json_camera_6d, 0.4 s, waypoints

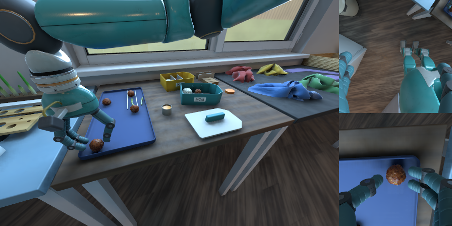R -197 70 297, 1 81 59, -95 18 -24, 38, tips 0 -28 145, 12 27 146, -12 27 147. L -303 -55 -195, 0 81 58, 70 -42 58, 126, tips 0 75 145, 12 -74 147, -12 -74 147. Base. Head -46 36. Camera 266, 0 -81 -58
{"right": {"position": [-0.197, 0.070, 0.297], "rotation": [0.300, 0.559, -0.773, -0.954, 0.183, -0.238], "gripper": 0.038, "thumb": [0.000, -0.028, 0.145], "index": [0.012, 0.027, 0.146], "middle": [-0.012, 0.027, 0.147]}, "left": {"position": [-0.303, -0.055, -0.195], "rotation": [-0.717, -0.407, 0.566, 0.697, -0.416, 0.583], "gripper": 0.126, "thumb": [0.000, 0.075, 0.145], "index": [0.012, -0.074, 0.147], "middle": [-0.012, -0.074, 0.147]}, "base": [0.000, 0.000, 0.000], "head": [-0.799, 0.622]}

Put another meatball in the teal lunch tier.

{"right": {"position": [-0.198, 0.079, 0.302], "rotation": [0.302, 0.560, -0.771, -0.953, 0.181, -0.242], "gripper": 0.034, "thumb": [0.000, -0.024, 0.145], "index": [0.012, 0.023, 0.146], "middle": [-0.012, 0.023, 0.147]}, "left": {"position": [-0.303, -0.055, -0.195], "rotation": [-0.717, -0.408, 0.566, 0.697, -0.417, 0.583], "gripper": 0.126, "thumb": [0.000, 0.075, 0.145], "index": [0.012, -0.074, 0.147], "middle": [-0.012, -0.074, 0.147]}, "base": [0.000, 0.000, 0.000], "head": [-0.799, 0.622]}
